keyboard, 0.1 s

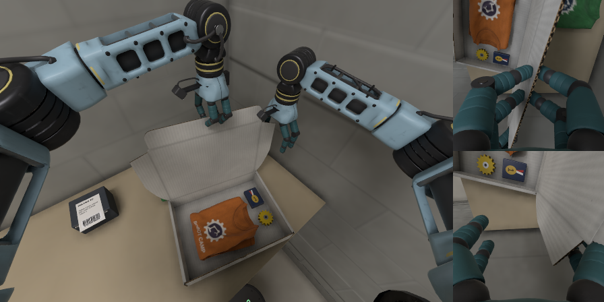R 153 396 409, -3 100 0, -57 -1 82, 95, tips 18 -56 131, 19 55 131, -19 56 131, -19 -55 131. L -36 310 381, 0 100 0, -59 0 81, 0, tips 18 12 129, 19 -2 127, -19 -11 129, -19 3 128. Base. Head -3 49. Camera 677, 0 75 66, 100 0 0

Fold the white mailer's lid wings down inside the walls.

R> d6 w5 e1 x12 thumb 0 3 1 index 0 -4 1 middle 0 -5 1 ring 0 4 0 L> index 0 -1 1 middle 0 -2 2 ring 0 2 1
